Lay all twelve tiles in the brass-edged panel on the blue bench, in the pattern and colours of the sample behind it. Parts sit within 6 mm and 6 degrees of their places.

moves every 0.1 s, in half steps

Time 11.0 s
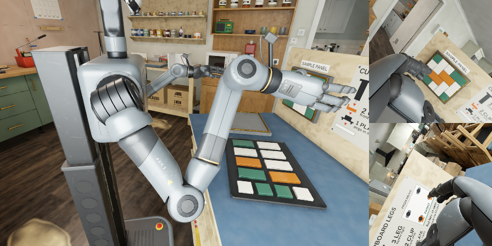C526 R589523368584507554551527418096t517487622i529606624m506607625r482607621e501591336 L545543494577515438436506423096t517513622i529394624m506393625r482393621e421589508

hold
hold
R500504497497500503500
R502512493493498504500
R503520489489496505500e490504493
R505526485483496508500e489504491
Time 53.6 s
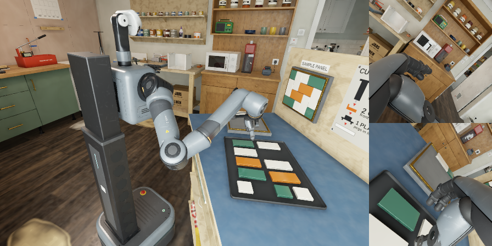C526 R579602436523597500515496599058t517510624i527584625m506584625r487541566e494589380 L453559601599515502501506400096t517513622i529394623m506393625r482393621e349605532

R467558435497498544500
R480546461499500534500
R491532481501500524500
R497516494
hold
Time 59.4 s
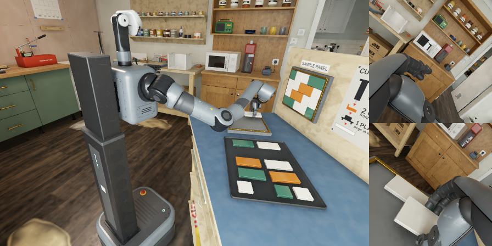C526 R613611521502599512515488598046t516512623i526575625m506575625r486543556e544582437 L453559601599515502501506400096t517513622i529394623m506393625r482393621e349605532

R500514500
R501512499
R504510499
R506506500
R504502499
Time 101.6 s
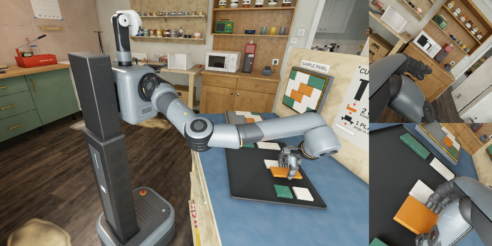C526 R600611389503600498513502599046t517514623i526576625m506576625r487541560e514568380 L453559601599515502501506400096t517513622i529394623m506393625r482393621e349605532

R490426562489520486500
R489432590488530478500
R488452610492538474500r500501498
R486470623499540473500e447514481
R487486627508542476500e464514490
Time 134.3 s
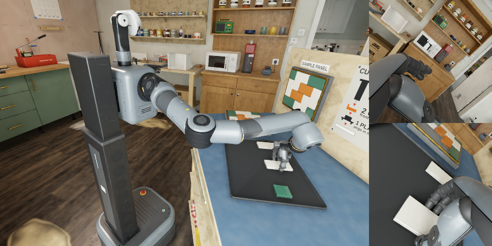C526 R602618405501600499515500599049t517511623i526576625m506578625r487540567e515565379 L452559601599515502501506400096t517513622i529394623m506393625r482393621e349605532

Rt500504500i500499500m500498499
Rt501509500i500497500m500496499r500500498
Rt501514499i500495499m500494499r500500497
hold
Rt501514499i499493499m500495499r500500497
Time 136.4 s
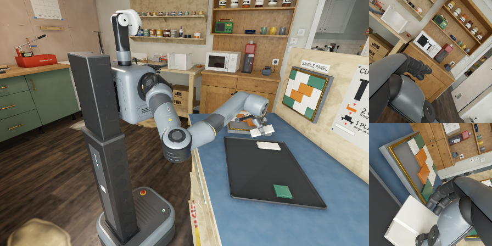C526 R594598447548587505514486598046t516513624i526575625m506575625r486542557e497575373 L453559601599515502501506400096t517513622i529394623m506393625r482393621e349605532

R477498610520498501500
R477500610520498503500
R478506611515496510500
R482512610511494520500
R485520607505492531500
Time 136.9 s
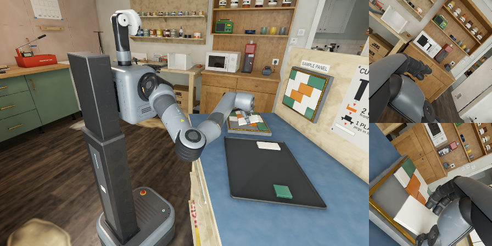C526 R588599478541589520514473595046t516513624i526575625m506575625r486542557e509577380 L453559601599515502501506400096t517513622i529394623m506393625r482393621e349605532

R487528600497490538500
R490532583490490542500
R497530561486492541500
R500522535488494531500
R502514517491496520500
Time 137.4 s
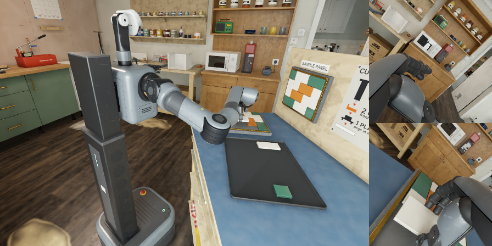C526 R585607498506599514514485598046t516513624i526575625m506575625r486542557e530570394 L453559602599515502501506400096t517513622i529394623m506393625r482393621e349605532

R501506504494498511500
hold
R499500499
hold
R500500500
R501504501
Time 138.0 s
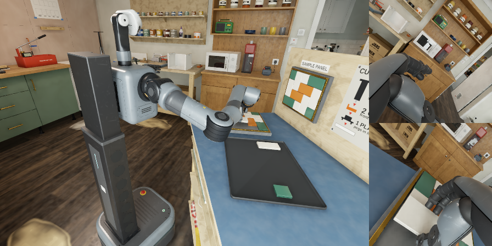C526 R585608498501599511514489598046t516513624i526575625m506575625r486542557e532569396 L453559601599515502501506400096t517513622i529394623m506393625r482393621e349605532

R501510504
R500514503501502499500
R501514501
R500512500
R500510500
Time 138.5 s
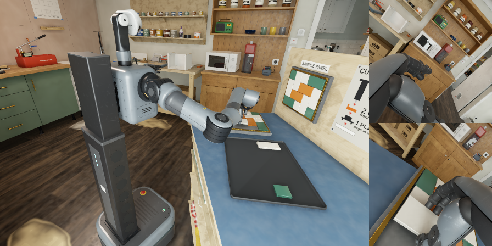C526 R585612499502599512515488598046t516513624i526575625m506575625r486542557e532571397 L453559601599515502501506400096t517513622i529394623m506393625r482393621e349605532

R500510500
R500508500t501510499i500495499m500496499
Rt500503500i500498500m500498500
Rt500499500i500501500m500501500
Rt500499500
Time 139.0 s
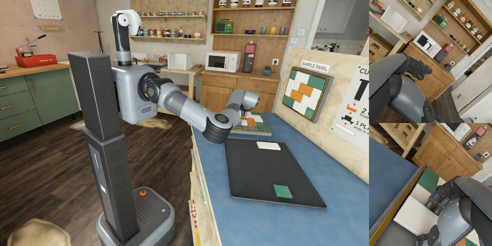C526 R585614499502599512515488598048t516511624i526576625m506576625r486542557e531572397 L453559601599515502501506400096t517513622i529394623m506393625r482393621e349605532

Rt500499500i500502500m500502500
Rt500498500i500504500m500504500r500500501
Rt500497500i501507500m500507500r500499505
Rt501499500m500506500r500499505
Rr500499505
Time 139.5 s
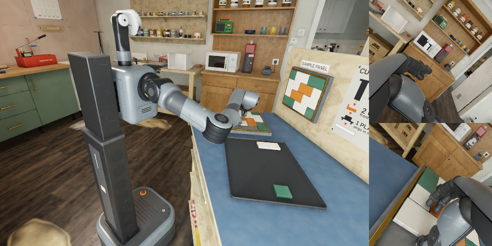C526 R585613499502599512515488598057t516509624i527582625m506582625r487541561e531572397 L453559601599515502501506400096t517513622i529394623m506393625r482393621e349605532

Rr500499505
Ri500501500r500499505
R500500503
R501500507
R503500509
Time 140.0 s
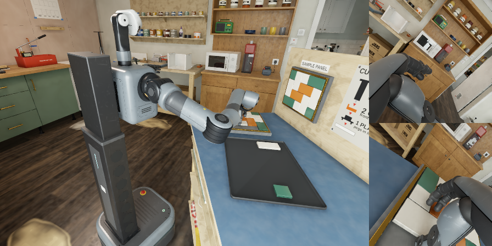C526 R585614500502599512515488598058t517509624i527584625m506584625r487540567e532572397 L453559601599515502501506400096t517513622i529394623m506393625r482393621e349605532

R503498509
R501500507
R500500506t500502500
hold
Rt500504500
hold
Rt499505500
hold
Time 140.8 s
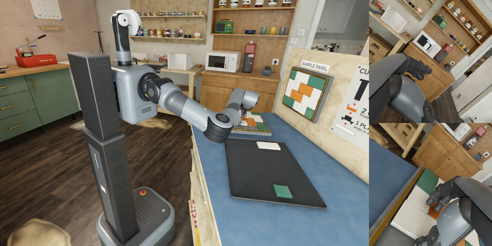C526 R585613501502599512515488598060t517507624i527584625m506584625r487540567e533572398 L453559601599515502501506400096t517513622i529394623m506393625r482393621e349605532

R499494499t500506500e502490496
R500486494
R503464486507500493500t500506500
R504444475517502486500t500501500
R509440451528504477500t500498500
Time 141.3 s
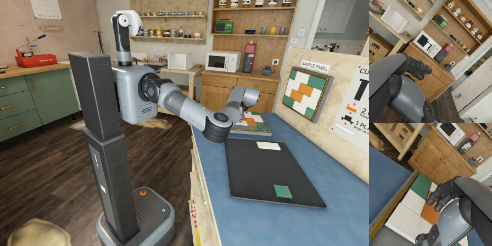C526 R586606498507598518514481597054t517513624i527584625m506584625r487540567e530570394 L453559602599515502501506400096t517513622i529394623m506393625r482393621e349605532

R518450428531506468500t500497500
R528468410528510466500
R533484403521512467500
R536494401508510473500
R537500405495506486500
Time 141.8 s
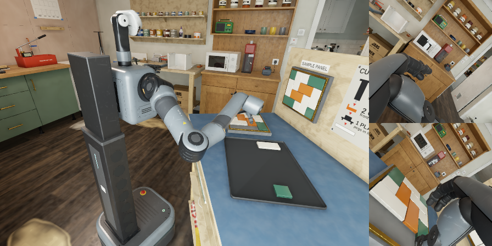C526 R593597478535587536513458590057t517510624i527584625m506584625r487540567e508581382 L453559601599515502501506400096t517513622i529394623m506393625r482393621e349605532

R540508408483502497500
R541518409474500508500
R541528415470496520500e537450498
R541538421466494531500
R537540438468494539500
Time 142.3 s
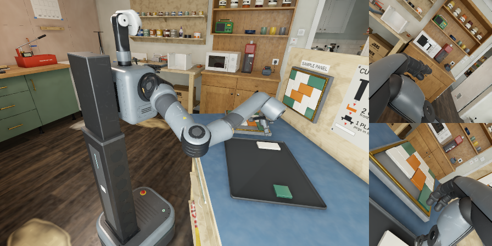C526 R604603450526595515514481597057t517510624i527584625m506584625r487540567e513573381 L453559601599515502501506400096t517513622i529394623m506393625r482393621e349605532

R530540456472496540500
R519530474481498532500
R509520486487500521500
R503510494493500510500
hold
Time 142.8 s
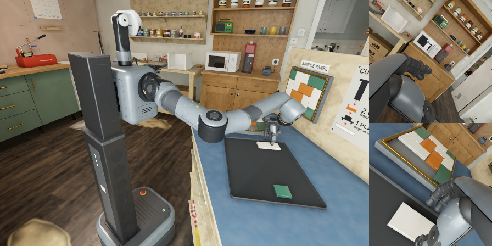C526 R608611443500600500514500599057t517510624i527584625m506584625r487540567e525564388 L453559601599515502501506400096t517513622i529394623m506393625r482393621e349605532

hold
hold
R499508499
R499518496
R499526496
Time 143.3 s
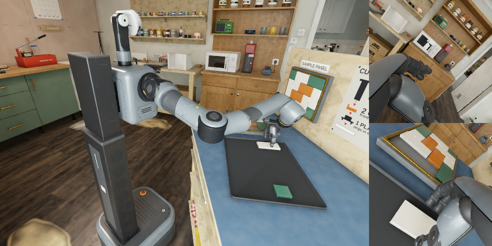C526 R608614442500600499514501599057t517510624i527584625m506584625r487540567e525565388 L453559601599515502501506400096t517513622i529394623m506393625r482393621e349605532

R500528497
R500524500
R500518500t500503500i500497500m500497500
R499514499t500505500i500495500m500495500
R500510500m500495500
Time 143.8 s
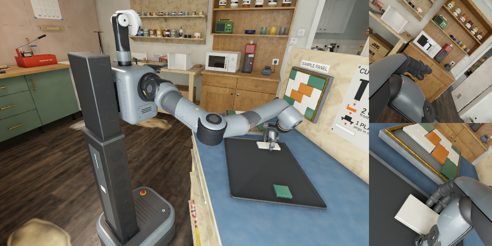C526 R607618442501600499514501599052t516512624i527580625m506580625r487540567e525568388 L453559601599515502501506400096t517513622i529394623m506393625r482393621e349605532

R500508500501500501500t500505500i500495500m500495500
Ri500495500m500495500
Ri500495500m500495500
Rt501501500i500499500m500499500
Rt501506500i500499500m500498499r500500499
Rt501511499i500497499m500496498r500500497
Rt501514498i500495499m500495498
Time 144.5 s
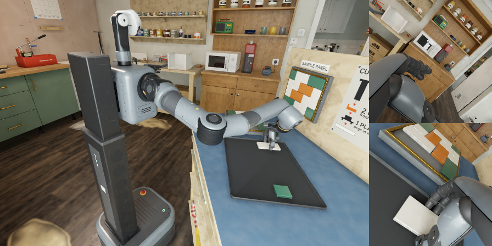C526 R607619442500600499514501599048t516512624i526576625m506576624r487540565e525568388 L452559601599515502501506400096t517513622i529394623m506393625r482393621e349605532

Rt501513499r500500497
R500506500t501514499i500495500m500495500r500500497
R500492500r500500497
R499474501503500497500i500494499m500494499r500500497e499488493
R496446507506500489500m500493498r500500497
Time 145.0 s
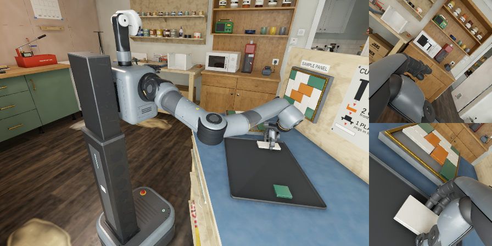C526 R608616442501600500514500599046t516514624i526576625m506576625r487540561e525567387 L453559601599515502501506400096t517513622i529394623m506393625r482393621e349605532

R488428514512500481500
R481424529519502468500r500501498
R476432545527506461500
R474450554531506463500
R474472560531506468500r500501499
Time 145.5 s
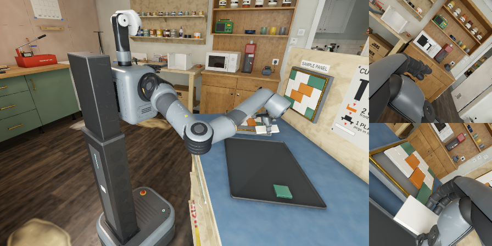C526 R604598452530594518514477596046t516513624i526576624m506575625r487541558e512574380 L453559601599515502501506400096t517513622i529394623m506393625r482393621e349605532

R477488566525504482500e473530498
R479498569516500496500
R481506570505496511500
R484512570498492521500
R485522572488490531500
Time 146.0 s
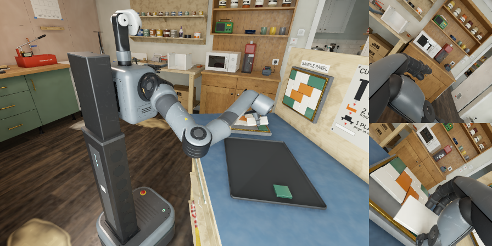C526 R599598469532590529514465593046t516513624i526576624m506575625r487542557e514576382 L453559601599515502501506400096t517513622i529394623m506393625r482393621e349605532

R488530569479490536500
R493532556473492536500
R497530541472494534500
R499522525476498528500
R501514513484500518500
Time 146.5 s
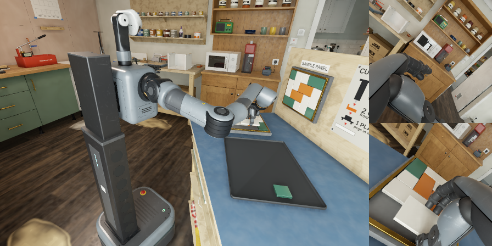C526 R596607484497600508514493599046t516513624i526575624m506575625r487542557e533563395 L453559602599515502501506400096t517513622i529394623m506393625r482393621e349605531

R500508503493500507500
R500502500499500501500
hold
hold
R500502500
